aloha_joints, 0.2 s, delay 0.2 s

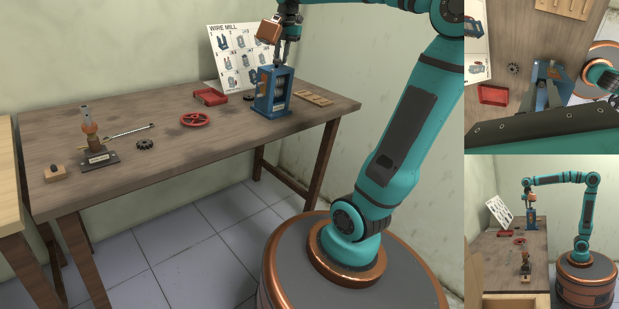R joints -17 -9 106 0 83 -122, 541 149 992, 1 1 -100, -65 -76 -1, 21. Base. Camera -460 533 1257, 81 -18 -55, -18 -98 4
[-0.299, -0.162, 1.845, 0.003, 1.449, -2.130, 0.19, 0.000, 0.000, 0.000]

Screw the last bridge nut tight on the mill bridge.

[-0.301, -0.161, 1.845, -0.001, 1.452, -2.327, 0.19, 0.000, 0.000, 0.000]
